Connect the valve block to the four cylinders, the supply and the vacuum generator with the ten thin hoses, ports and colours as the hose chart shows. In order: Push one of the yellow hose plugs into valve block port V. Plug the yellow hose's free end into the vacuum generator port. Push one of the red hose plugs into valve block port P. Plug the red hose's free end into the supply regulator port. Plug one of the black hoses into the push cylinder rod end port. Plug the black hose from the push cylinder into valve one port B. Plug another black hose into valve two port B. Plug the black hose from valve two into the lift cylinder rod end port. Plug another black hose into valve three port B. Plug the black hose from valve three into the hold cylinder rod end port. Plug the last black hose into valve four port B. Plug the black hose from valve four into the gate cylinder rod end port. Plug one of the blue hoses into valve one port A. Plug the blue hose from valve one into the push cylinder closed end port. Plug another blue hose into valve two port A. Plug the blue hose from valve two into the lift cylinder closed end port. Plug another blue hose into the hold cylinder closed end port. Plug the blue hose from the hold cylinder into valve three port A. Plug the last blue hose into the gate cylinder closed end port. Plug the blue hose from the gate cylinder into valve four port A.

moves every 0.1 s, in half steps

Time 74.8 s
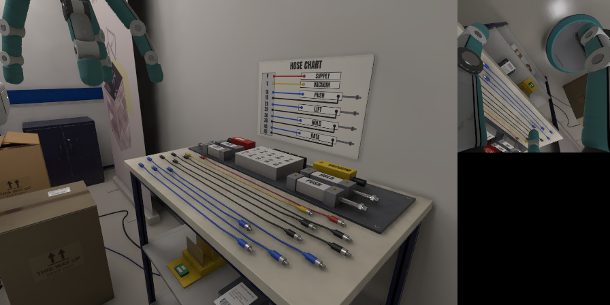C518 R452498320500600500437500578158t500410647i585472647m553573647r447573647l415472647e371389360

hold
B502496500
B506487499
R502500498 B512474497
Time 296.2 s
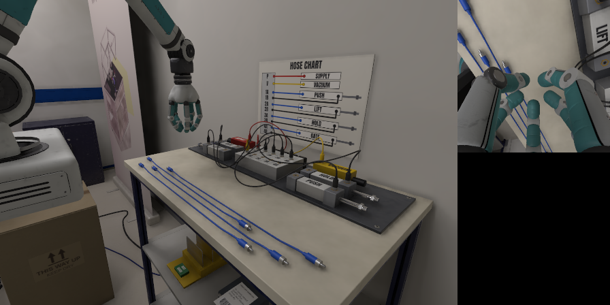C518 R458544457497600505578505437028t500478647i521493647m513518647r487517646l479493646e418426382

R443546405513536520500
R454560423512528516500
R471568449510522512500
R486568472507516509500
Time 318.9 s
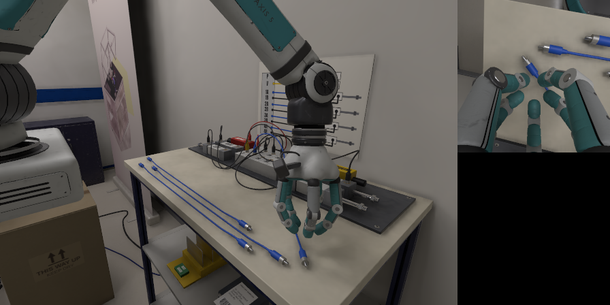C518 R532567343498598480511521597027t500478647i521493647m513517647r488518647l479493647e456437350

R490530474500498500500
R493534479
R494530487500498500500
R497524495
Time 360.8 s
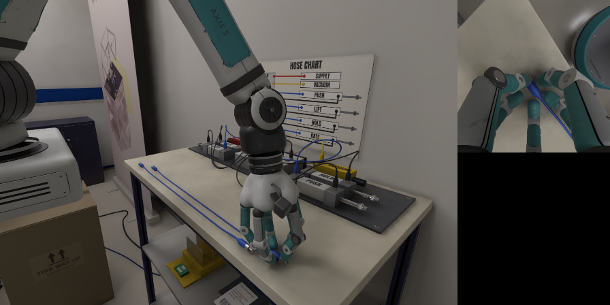C518 R518575339513598484440520577027t500479646i521493647m513518646r487518646l479493646e450432347

R499504496500500500500
R501504494
R503504494
R503502494t500500501i498501500m500499500r501499500l501500500
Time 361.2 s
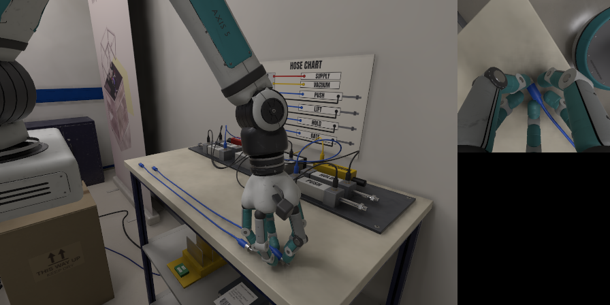C518 R519576338513598484440521577027t500479646i521493647m513518646r487518646l479493646e450432347

R501502494t500504501i495502500m498496500r503496500l504501500
R499502496t500499500i495502500
R498502498t500498500i495502500m497496500r503496500l504502500
R498502498i495502500m497496500r503496500l505502500
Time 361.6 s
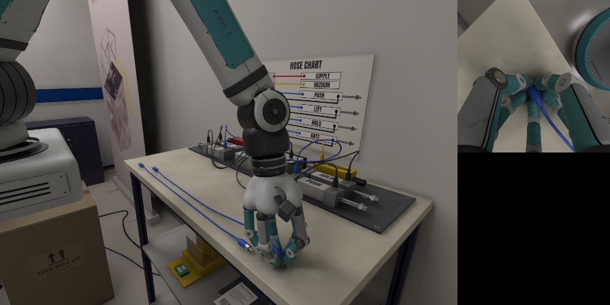C518 R519576337513598484440520577021t500480646i515495647m510514647r490514647l483495647e451433346

Ri495502500m497496500r503496500
R498500498i494502500m500500499r500499500l505501500
R498498498i499500499l505502500
Rl503501499
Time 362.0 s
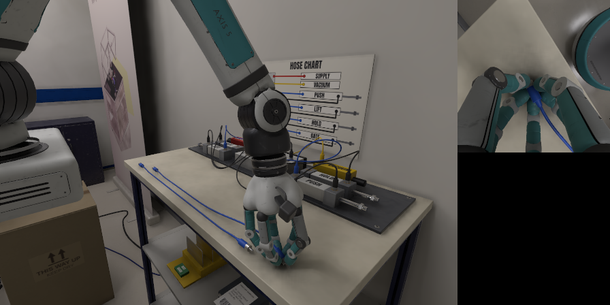C518 R519576337513598484440520577021t500479646i513496648m510514646r490513647l487496648e451433346

R498492498t500503499i493502496m496494498r505494497l504501497
R498486498i491503496m494493497r505493496l505501496
R498480498m495494498
R498478500m497496498
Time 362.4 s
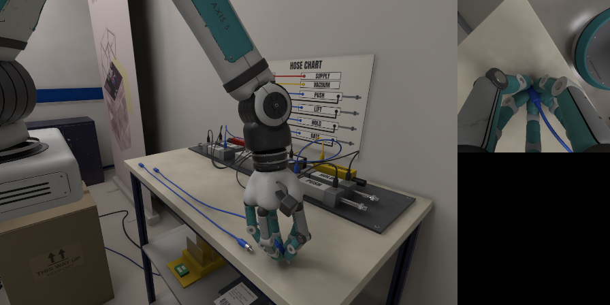C518 R519573337513598484440520577014t500481646i512496647m508511646r491510646l487496646e449431346

R498484500
Rr504497498
hold
hold
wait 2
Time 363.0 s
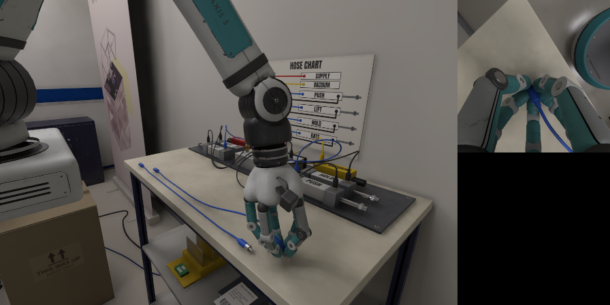C518 R519572337512598484440520577014t500481646i512496647m508511646r492510646l487496646e448431346

hold
Rl505502497
hold
Ri492502496
hold
R498498502t500502499i491503495m497496497r504496497l507502497
R493488505t500507496i484505490m493490492r508490492l514505492
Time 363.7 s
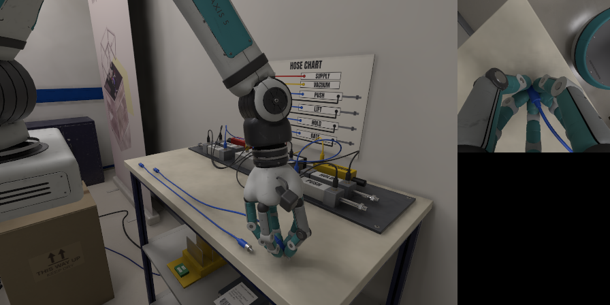C518 R519572337512598484440520577014t500481646i512496647m508510646r492510646l487496646e448431346

R489474508t500513493i477508484m488483487r513483486l521507486
R483456518500502500500t500513492i474509480m487482485r514481484l524508482
R480438527502506502500t500511494i474509480
R484424542506512503500m488484487r513483486l524508483
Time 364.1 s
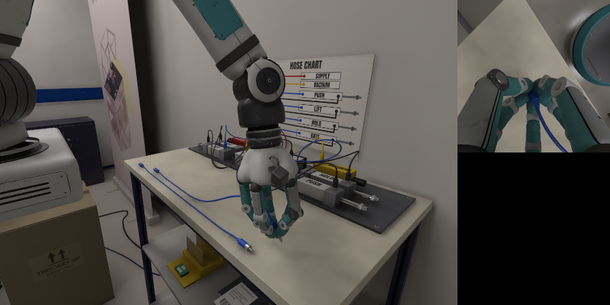C518 R516563341512598484442520579008t500484644i511496647m506508644r493508645l488496646e440426348

R492418557509518505500t500513493i471510477m486482484r515481483l527509480
R510426572511524508500t500515491i468511474m485479481r517479480l530510477
R531440583513530508500t500517489i466511470m483477478r518476477l532511473
R548456588515532508500
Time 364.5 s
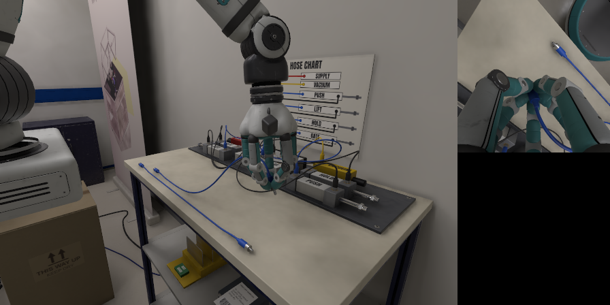C518 R518547357506599490456511589007t500485644i511497646m506508644r494508644l488497646e434423351

R558468587517534508500l532510473
R562474588519536507500
R562476588520536505500
R560476587520538503500
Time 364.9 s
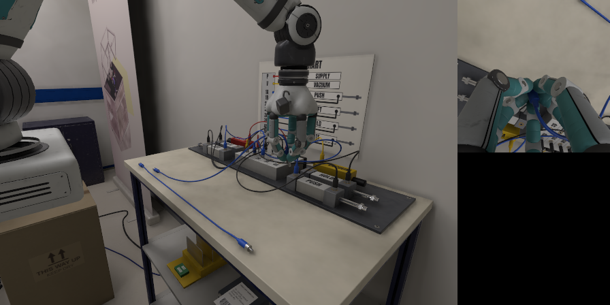C518 R530541374500600501478499597007t500485644i510496646m506508644r494507644l488496646e445429356

R560476587520538501500
R561476585520536499500
R561476585521534497500t500518488i467511472m483477477r518476476l531510474
R561476585519534497500
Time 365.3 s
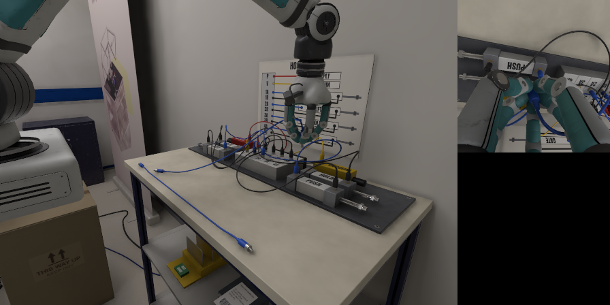C518 R545536397502599517509483598007t500485644i510496646m506508644r494507644l488496646e453436361

R560478587517532496500
R557496583515526496500
R552518576513522496500
R537540554509518495500
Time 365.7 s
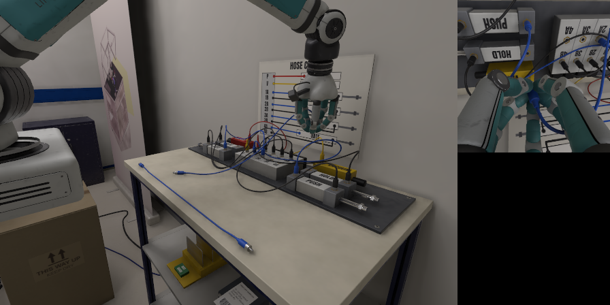C518 R558535416508596526529473592007t500485644i510496646m506508644r494507644l488496646e461445367

R518556527507510497500
R505556507505506497500
R500546498502502498500t500517489i468511474m484478479r518477478l530510476
R498528498t500515491i471510477m485480482r516480481l527509479
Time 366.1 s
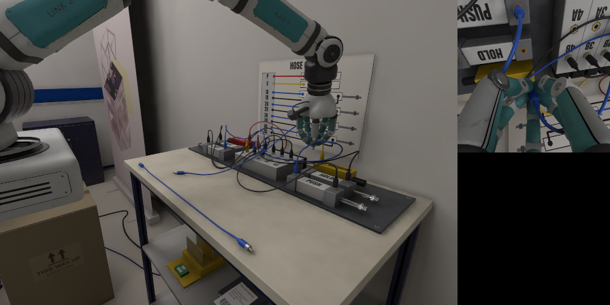C518 R561547420510595528533470590007t500485644i511496646m506508644r494507644l488496646e465450370

Rt500511493i475508482m488484486r513483485l523507484
hold
hold
hold
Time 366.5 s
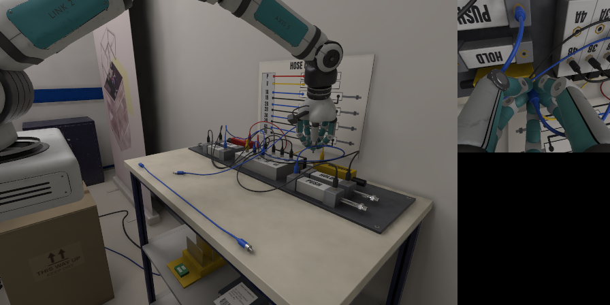C518 R561548420510595528533470590007t500484644i511496647m506508644r493507644l488496646e465451370

hold
R493516493507500497500
R488536488515500496500
R488544486519500497500t500513492i473509480m487483485r514482484l525508482
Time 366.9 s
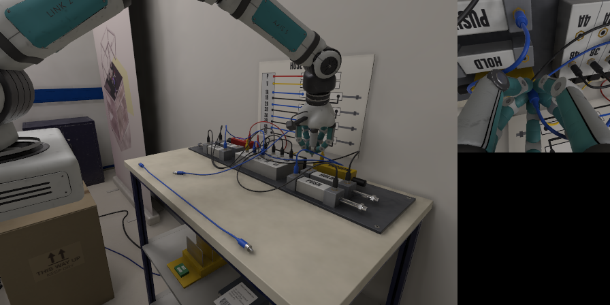C518 R560552419512594533532465588007t500484644i511496647m506508644r493507644l488496646e465450368

R492542489517500496500t500512493i475509481m488484486r513483485l523508483
R493536493510500497500
R494524497
R498512500
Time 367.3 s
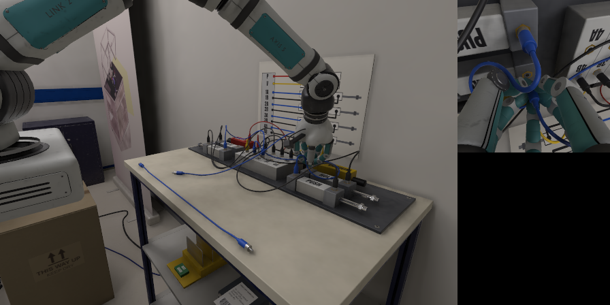C518 R559560418513590541531457585007t500484644i511496647m506508644r493507644l488496646e466451366

R498502500
hold
hold
R498500498
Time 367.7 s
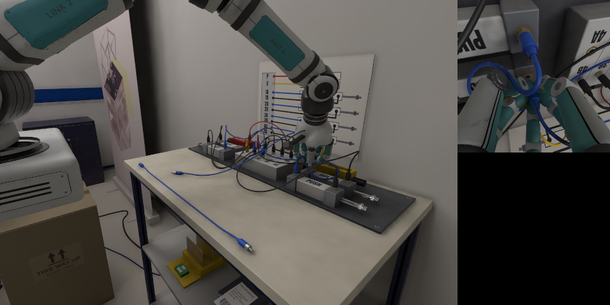C518 R559561418513590540531457585007t500484644i511496647m506508644r493507644l488496646e466452367

R498504498
R498508500
R498512500
R500516500t500513492i473509480m487482485r514482484l525508482
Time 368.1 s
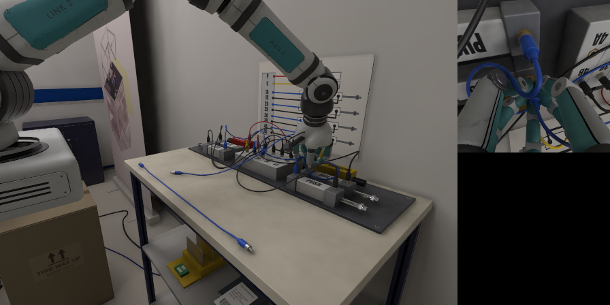C518 R559562418513590541531457585007t500485644i511497647m506508644r493508644l488496646e467452367

R500518500t500515491i470509477m485480482r516479481l528509479
R500522500t500517489i468510474m484478479r518477478l530510476
R500524500t500518488i466510472m483476477r518476476l531510474
R498524500t500517489
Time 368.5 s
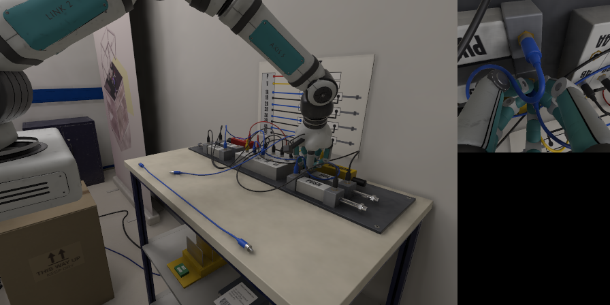C518 R559563417513590541531457585007t500486643i511497646m505508644r494508645l488497645e468453367

R500524500
R500522500
hold
R500522500500500500500
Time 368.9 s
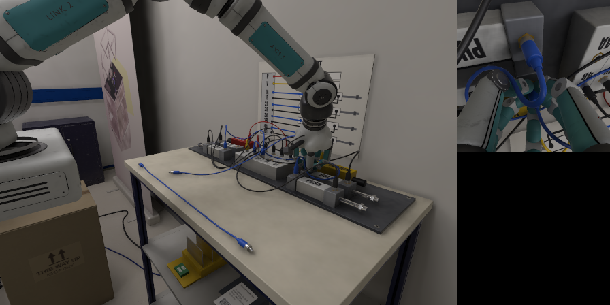C518 R559564418514590541531457585007t500486643i511498646m505508644r494508644l489497645e468454367

hold
hold
R500514500
R500506500
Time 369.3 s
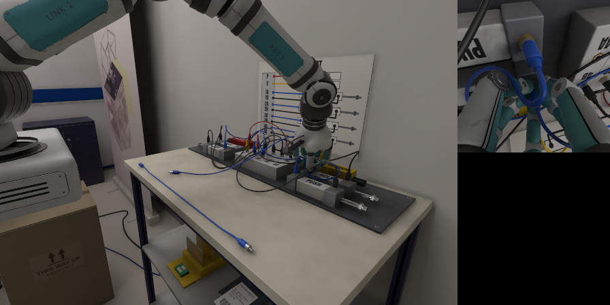C518 R559564418514590541531457585007t500486643i511498646m505508644r494508645l488497645e468453367

R500502500
R500498500
R500496500
R500494500
